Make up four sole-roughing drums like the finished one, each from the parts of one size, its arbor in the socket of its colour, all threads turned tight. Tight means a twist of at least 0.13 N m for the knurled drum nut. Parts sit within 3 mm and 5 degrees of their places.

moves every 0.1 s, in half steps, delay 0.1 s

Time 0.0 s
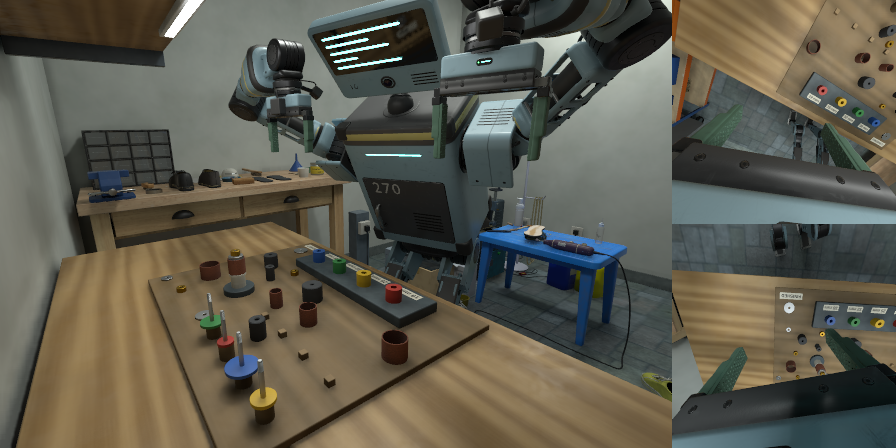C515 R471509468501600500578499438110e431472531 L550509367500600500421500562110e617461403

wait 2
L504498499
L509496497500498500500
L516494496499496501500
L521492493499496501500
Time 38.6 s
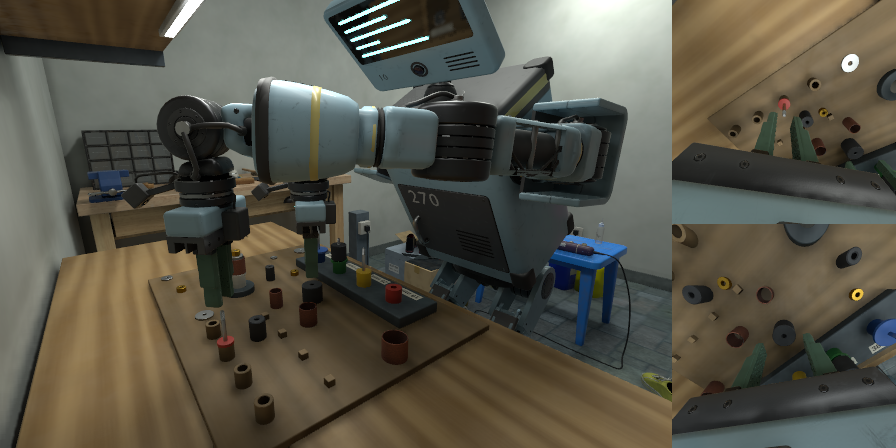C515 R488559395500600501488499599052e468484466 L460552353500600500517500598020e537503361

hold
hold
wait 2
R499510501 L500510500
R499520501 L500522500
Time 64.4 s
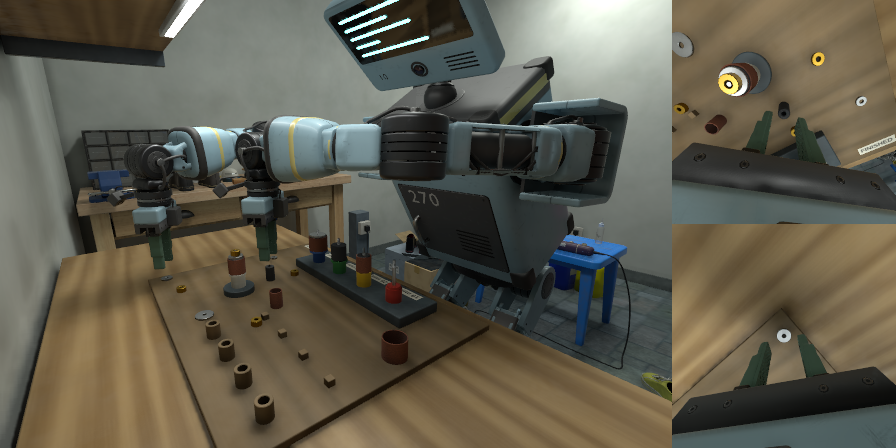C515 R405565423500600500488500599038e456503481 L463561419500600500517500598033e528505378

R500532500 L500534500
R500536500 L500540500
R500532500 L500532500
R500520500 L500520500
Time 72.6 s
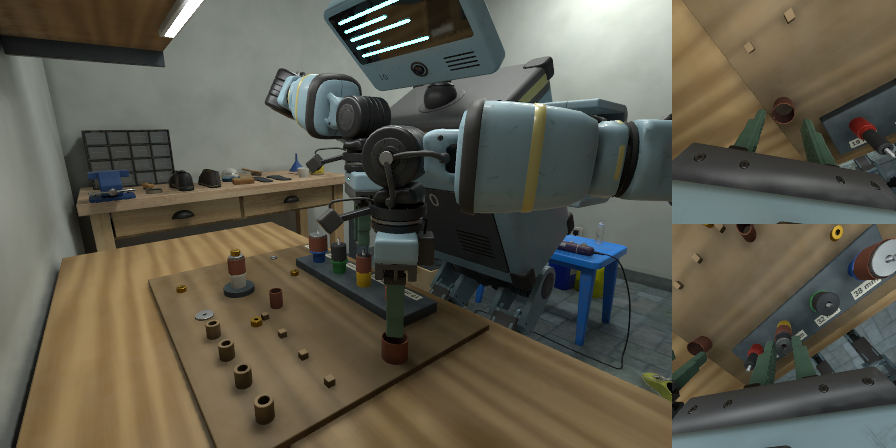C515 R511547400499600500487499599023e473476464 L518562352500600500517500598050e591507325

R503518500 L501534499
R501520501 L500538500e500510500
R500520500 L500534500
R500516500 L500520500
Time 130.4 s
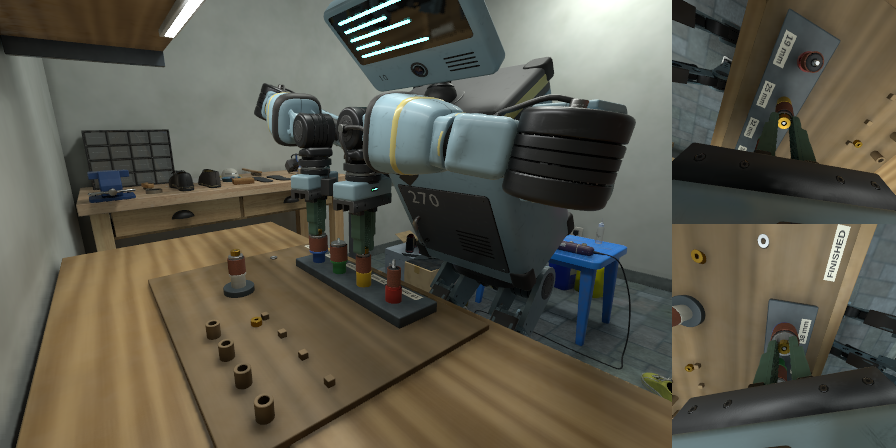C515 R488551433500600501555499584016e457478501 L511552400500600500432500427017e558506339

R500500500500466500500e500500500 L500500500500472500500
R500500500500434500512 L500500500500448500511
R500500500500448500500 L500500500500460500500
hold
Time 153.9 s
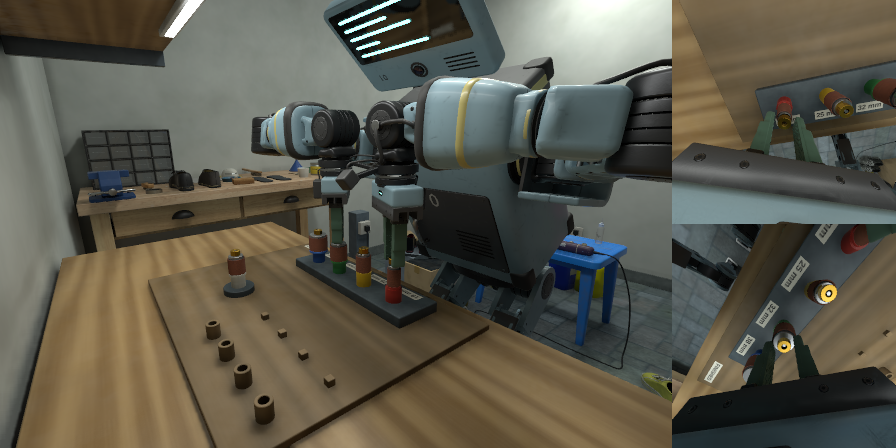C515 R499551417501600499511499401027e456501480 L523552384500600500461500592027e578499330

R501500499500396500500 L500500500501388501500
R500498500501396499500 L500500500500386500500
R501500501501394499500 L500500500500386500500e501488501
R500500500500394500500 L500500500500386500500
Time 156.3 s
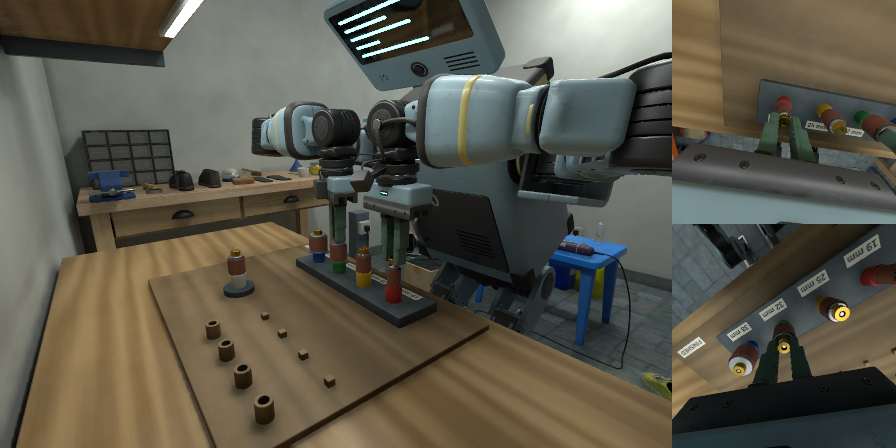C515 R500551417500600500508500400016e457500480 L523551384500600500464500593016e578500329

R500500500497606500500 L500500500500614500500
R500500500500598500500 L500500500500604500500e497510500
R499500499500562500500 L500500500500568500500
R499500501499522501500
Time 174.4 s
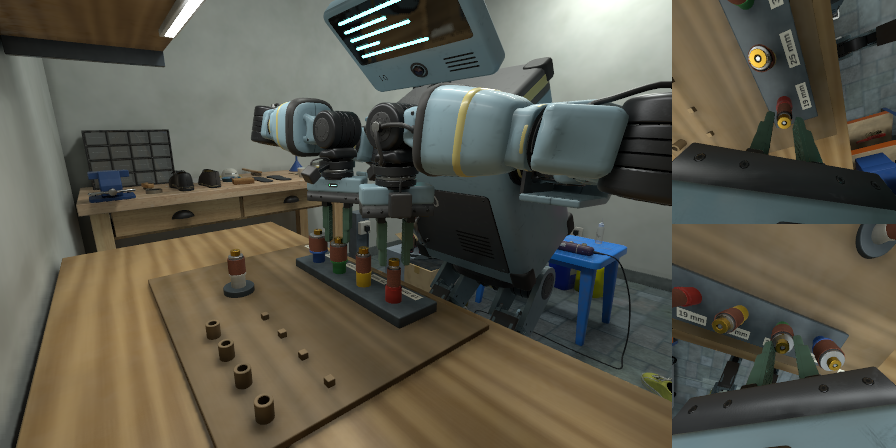C515 R499551417499600500401499516027e457494481 L523552384500600500597500524027e577504329

R500498500501394499500 L500498500500394500500
R500502500500396500500 L500500500500394500500
R501502499500394500500 L500502500501394501500e501492501
R501500499500394500500 L499500501501394501500
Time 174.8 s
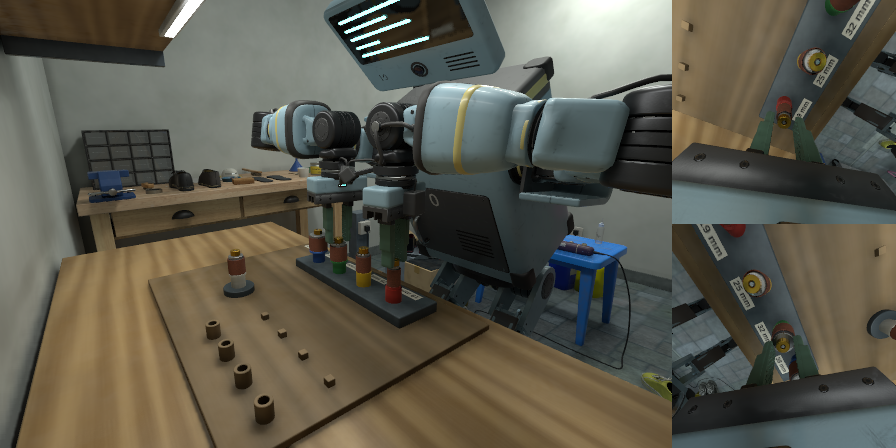C515 R499551417500600499419499441027e457497481 L523552384500600500551500586027e577503329

R500500500501394501500 L500500500500396500500
R500500500501394501500e499508499 L500500500501394499500e501488501
R500500500501394499500 L500500500500394500500
R500500500501394499500 L500500500500394500500
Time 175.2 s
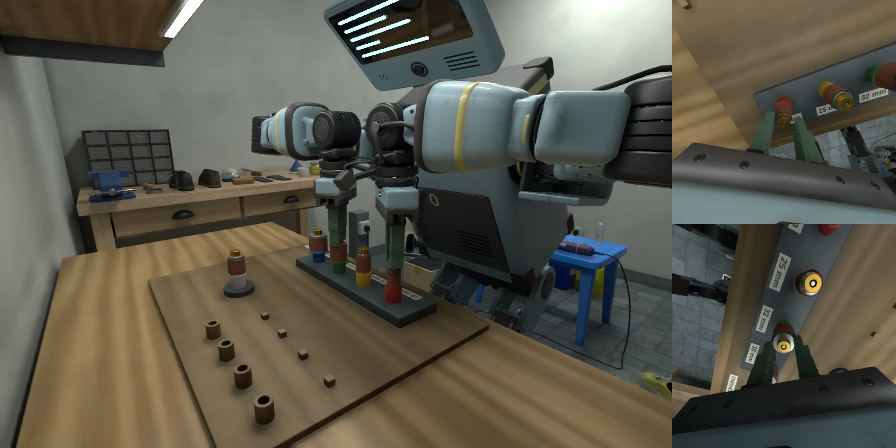C515 R500551417500600499484499401027e456500480 L523552384500600500476500597027e578500329

R500502500500394500500 L500502500500394500500
R500500500500394500500e500506497 L500500500501394501500e501488499
R501500501501396501500 L500500500501394501500
R501500501501394501500 L500500500500394500500
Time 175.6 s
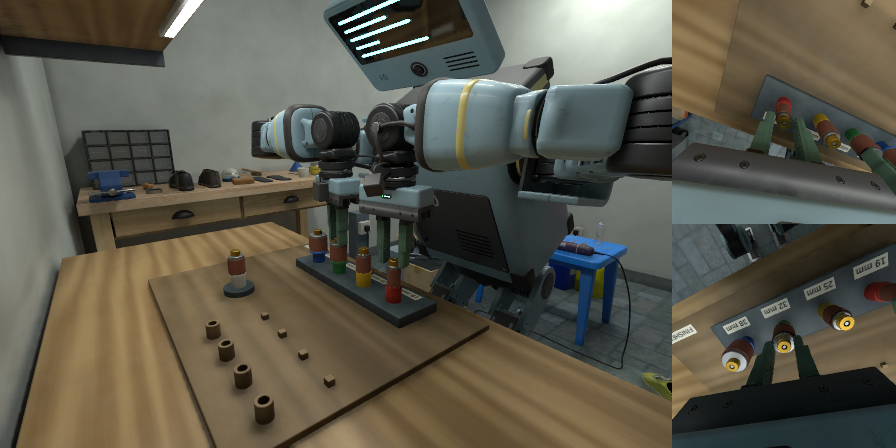C515 R499551417501600499558499419027e456502480 L523552384500600500415500552027e578499329

R500500500501392499500 L500500500500394500500
R499500499501394499500 L500500500500402500483e500488503
R500500500500396500500 L500500500500438500500
R500500500500402500483e500502500 L500500500500484500500
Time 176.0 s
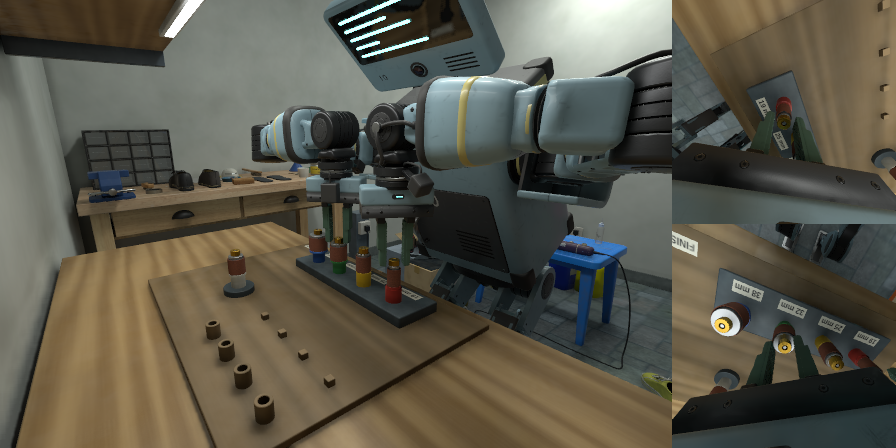C515 R500551417501600500599499484027e456505480 L523553384500600500401500489027e578497330

R500500500501438501500 L500500500500542500500
R500502500501484501500 L500502500500588500500
R500502500500542500500 L500504500500610500500
R500502500499588499500 L500504500500614500500e500512497
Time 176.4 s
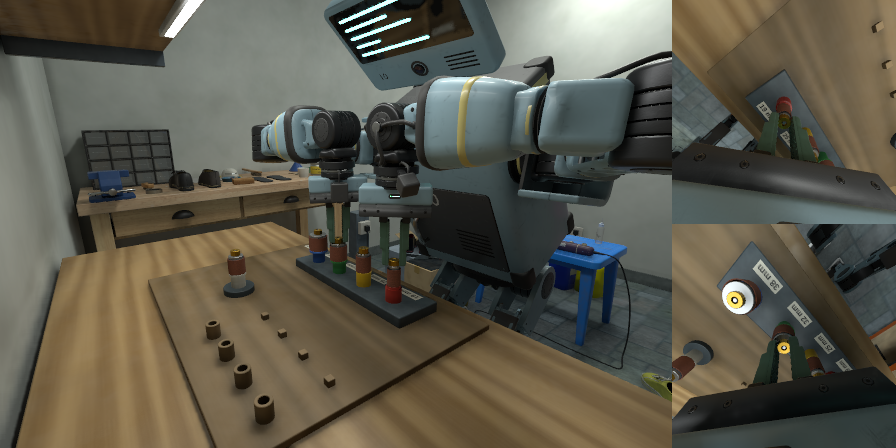C515 R500551417501600500600499498016e456504479 L523552384500600500408500540017e578499330

R500504500500610500500 L500506500500614500500
R500506500500614500500 L500506500500616500500
R499506499500614500500e500488503 L500508500499616499500e494510500
R497508500499614501500 L500510500499614499500e496506501
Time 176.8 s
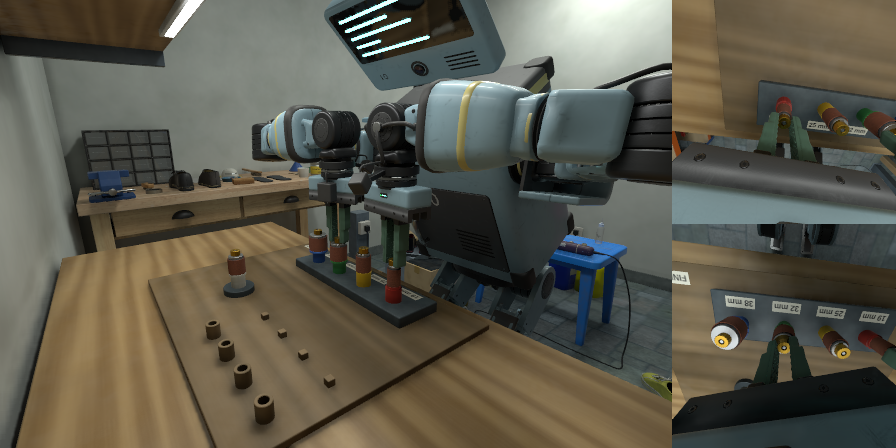C515 R500551417501600500567499426016e456502480 L523552384500600500468500595017e578501329

R497508500499614501500 L500510500500614500500e500508500
R497510500500614500500 L500510500501614499500
R497510500499616499500 L500510500500614497500
R497510500500616500500 L500510500499614499500
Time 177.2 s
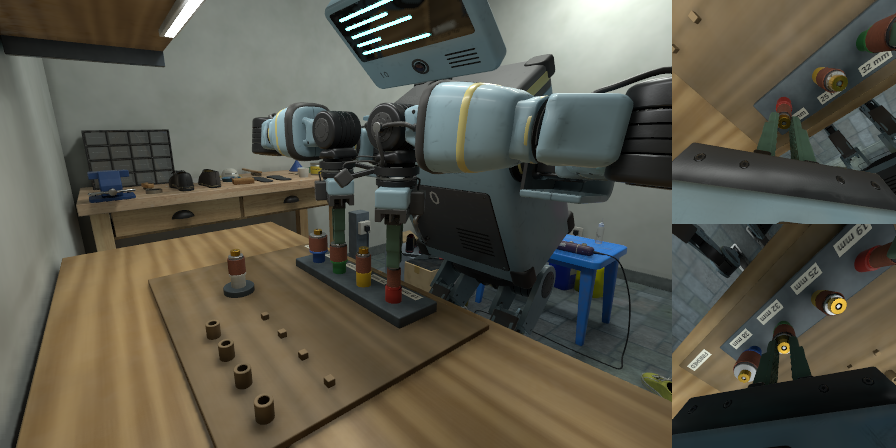C515 R500551417501600499490499400016e456500480 L523553384500600500549500587017e577502329

R497510500500614500500 L500508500500614500500
R497510500500612500500 L500508500501614499500e497510500
R497510503500614500500e501488501 L500508500500614497500e497504500
R497510503500614500500e501478501 L500508500499614499500e499508499
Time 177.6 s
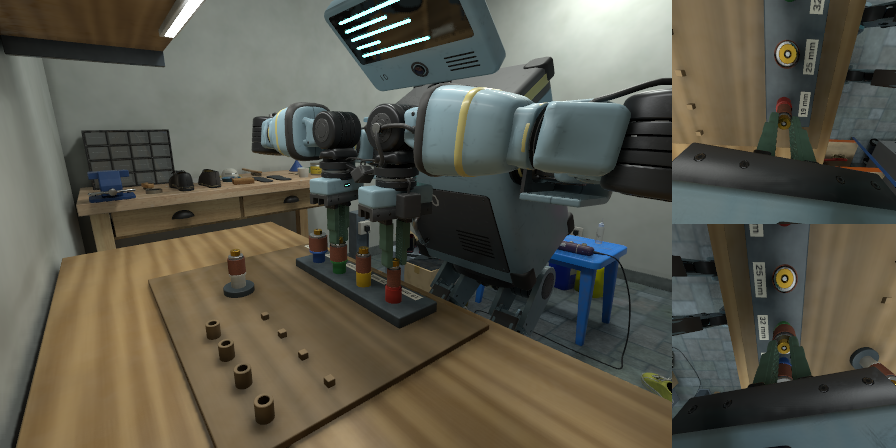C515 R500552417500600499420500440016e457499480 L523553384500600500597500523016e577504329

R497506500499614501500 L500506500500616500500e500506500
R497506500499614501500 L500506500500614500500
R496506501500614500500 L500506500500614500500
R497506503500614500500 L500506500500614500500
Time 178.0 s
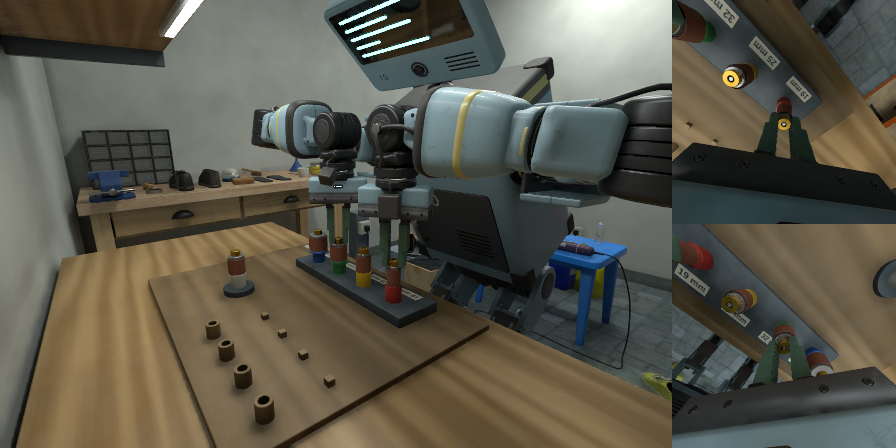C515 R500552417500600499402500520016e457495481 L523553384500600500582500443016e577506329

R497506503501614501500 L500504500500614500500e500506500
R497506503501614501500 L500502500500608500510
R497506503501614501500e506482497 L500498500500568500506
R497504503500606503510 L500496500500526500500
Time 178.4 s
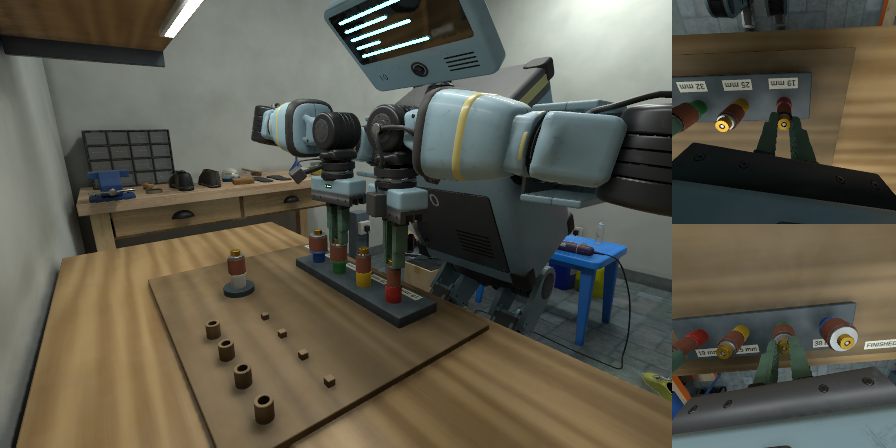C515 R500552417500600500449500586016e458492481 L523553384500600500526500403025e577507329

R497500503500568503506 L499494499
R497496503501526501500
R499496499
hold
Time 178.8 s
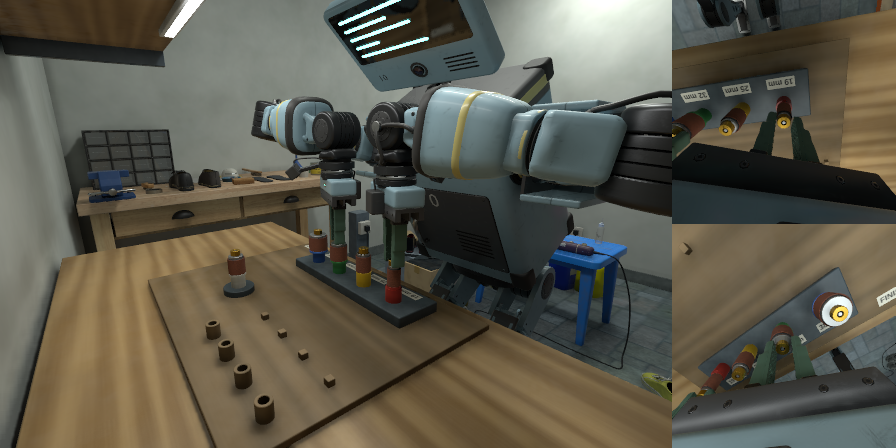C515 R499551417500600501477499597022e458490481 L523552384500600500523500403022e577507329

hold
L501500501500500500487
hold
L500500500
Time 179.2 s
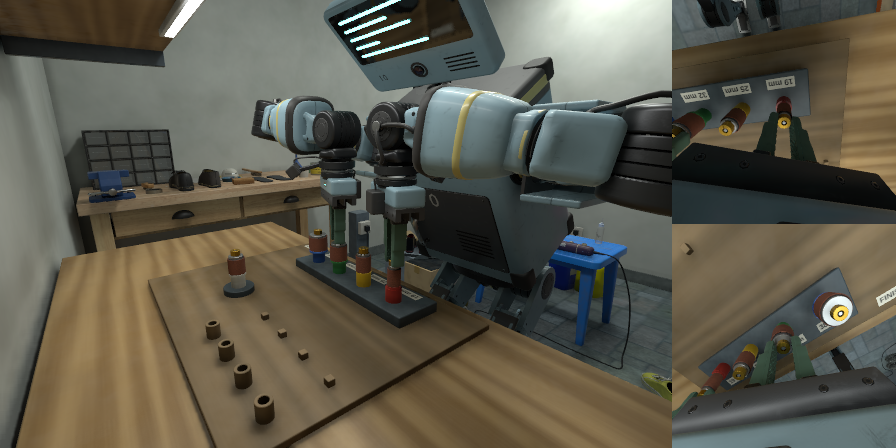C515 R499551417499600501477499597022e458490481 L523552384500600500523500403017e577507329

hold
R500500500500500500488 L500500500500504500500
L500500500500528500500
R499500501500504500500 L500500500500556500500
R499500501500528500500 L500500500500568500500e499502501
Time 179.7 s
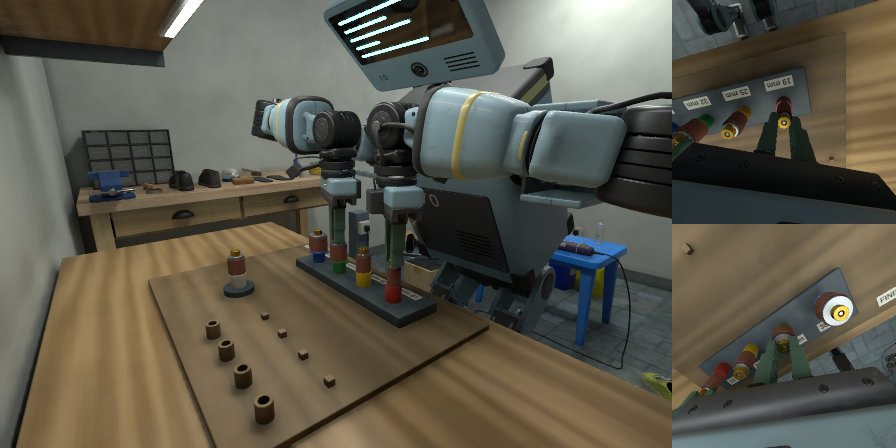C515 R499551417500600501478499598017e458490481 L523552384500600500504500400017e577508329

R499500501500552500500 L500500500500566500500
R500500503500542500500 L500500500500542500500
L500500500500516500500
hold
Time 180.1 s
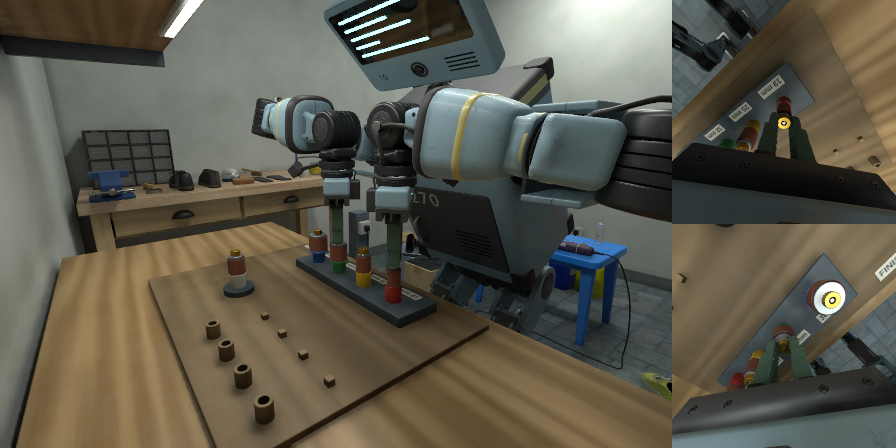C515 R499551417500600500503500600017e459489481 L523552384500600500472500404016e577508329

hold
R499500501500530500500 L500500500499520499500
R499500501500554500500 L500500500499538499500
R501500501500542500500 L500500500500530500500
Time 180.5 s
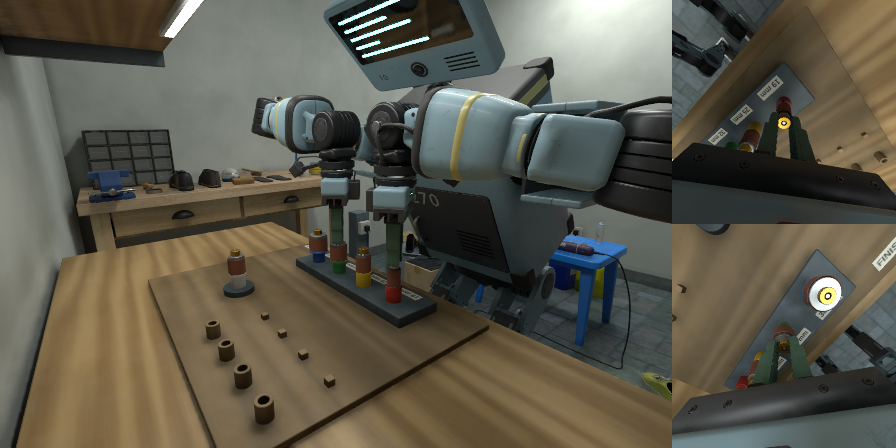C515 R499551417500600500522500598017e459488481 L523552384500600500460500408016e576508329

R501500501
hold
hold
R500500500501520499500e503490500
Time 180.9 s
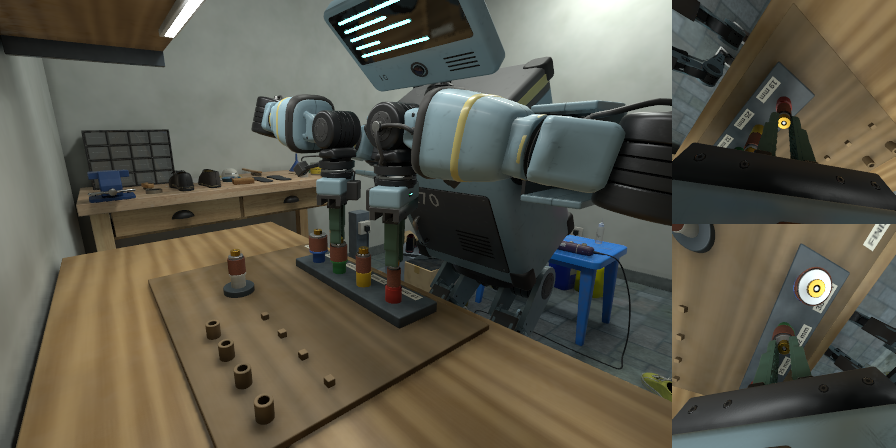C515 R499551417500600500529500596016e459488481 L523552384500600500455500411016e577509329

R500500500500538500500
R500500500500528500500
hold
hold
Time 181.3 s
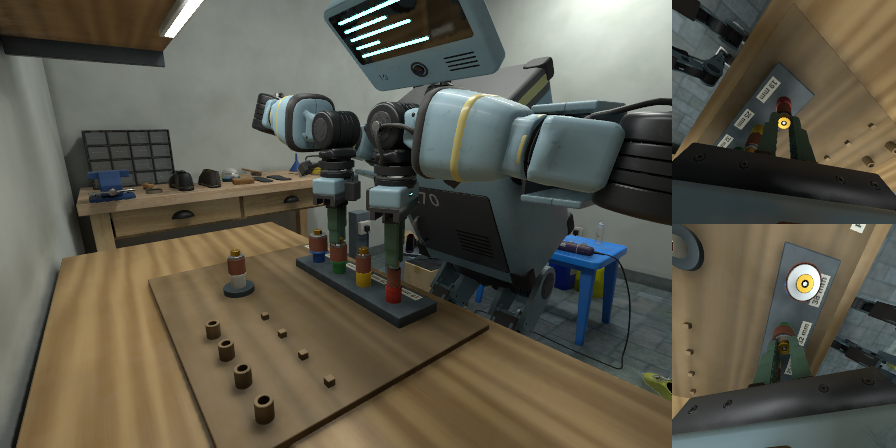C515 R499551417500600501545499589016e459486481 L523552384500600500455500411016e577509329

R500500500500478500500 L500502500500464500500e499494501
R500500500500458500512 L500502500500434500512
R500500500500466500500 L500500500500448500500
hold
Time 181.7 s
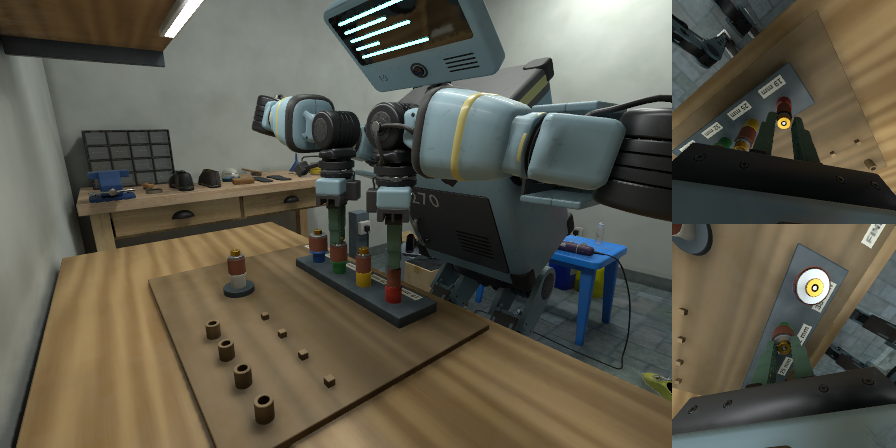C515 R499551417500600500527500596028e459488481 L523552384500600500485500401028e577508329

L500500500
R500498500 L500498500500500500500
R500488500500498500500 L500486500
R499474501500494500500 L502468496500496500500
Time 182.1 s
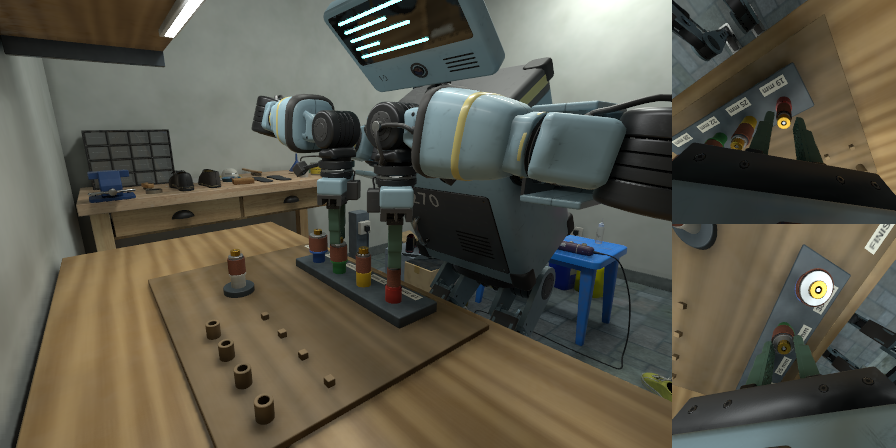C515 R499550417500600500525500597028e459487481 L523551384500600500487500401028e577507329

R491456511501484501500 L510444479500478500500
R481446524500474500500 L522428460500458500500e544456488
R469452540500468500500 L533430441500440500500
R459466553500464500500 L536444433500430500500
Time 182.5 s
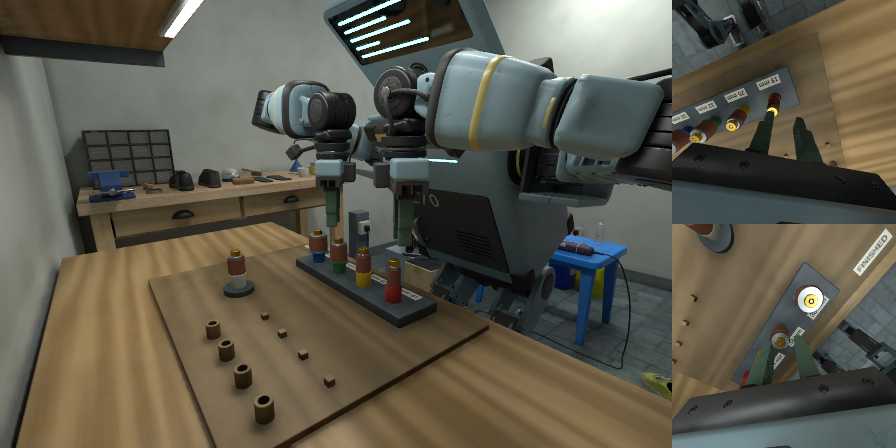C515 R496540422499600500509500600028e458484488 L527538376499600500514500401028e585500327

R455476557501462499500 L531472440500430500500
R453476555501462499500 L524498455500438500500
R452478557503462500500 L515516475499458499500
R455478557501462501500 L506522492499480499500
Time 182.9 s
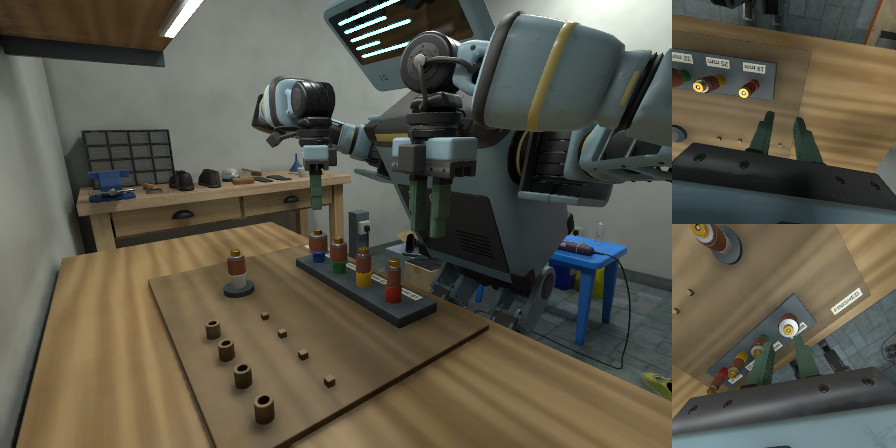C515 R486535434500600500481499598028e454486503 L532535366500600500555500417028e595500325

R453478558500462500500 L500516500
R456480556500464500500e498506571
R464498546500466500500
R474518530501468501500
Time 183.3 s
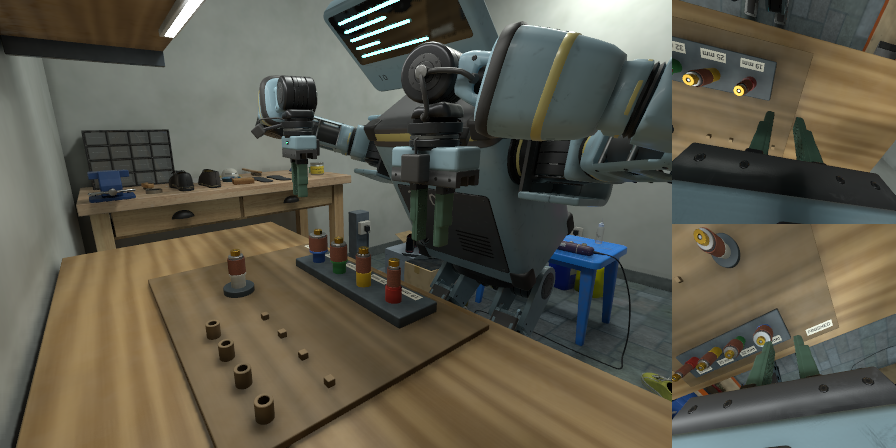C515 R478532445499600500458500591028e454487515 L532537366500600499558500418028e595501325

R485526517503474500500
R494522506501482499500
R499514501500492500500
R500506500 L500500500
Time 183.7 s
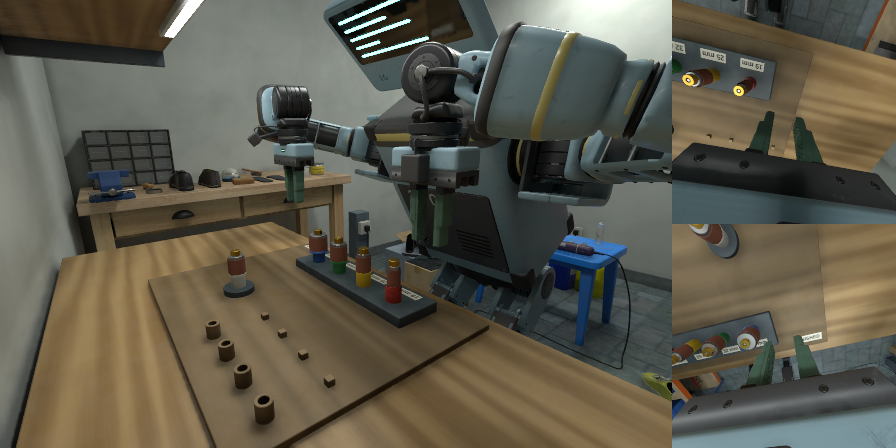C515 R475537448500600500443499582028e453491520 L532537366500600499557500418028e595501325

hold
R501500499500500500500
hold
R500500500
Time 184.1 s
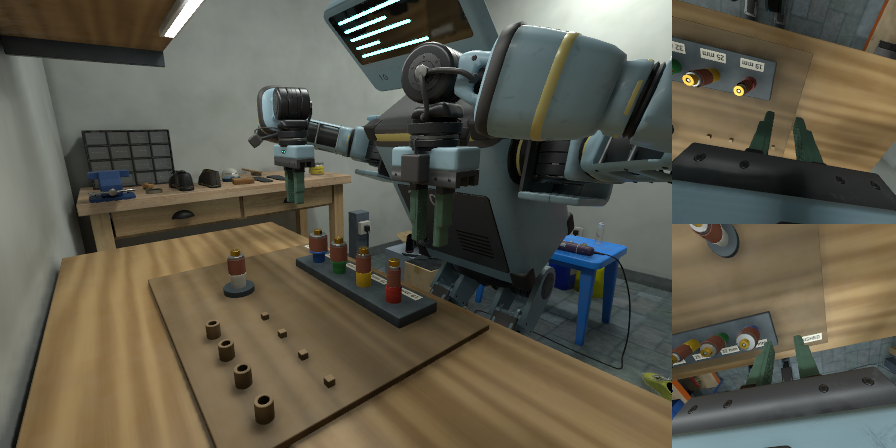C515 R475537448499600500443499582028e453491520 L532537366500600499557500418028e595501325

hold
hold
hold
hold
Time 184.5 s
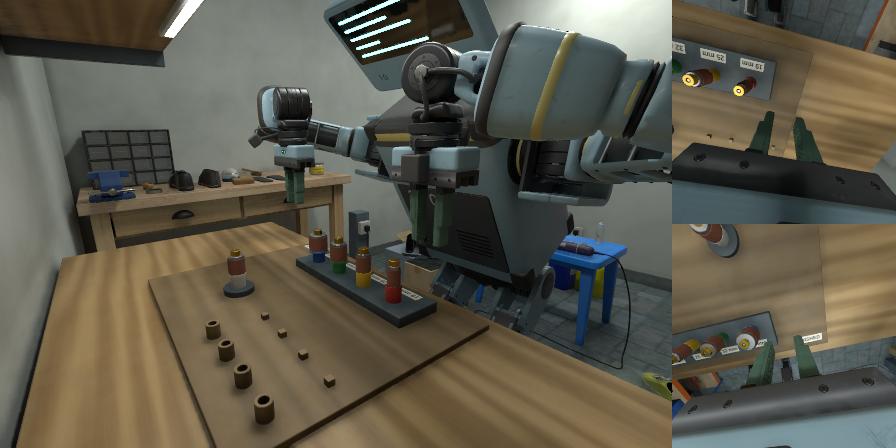C515 R475537448499600500443499582028e453491520 L532538366500600499557500418028e595501325

done
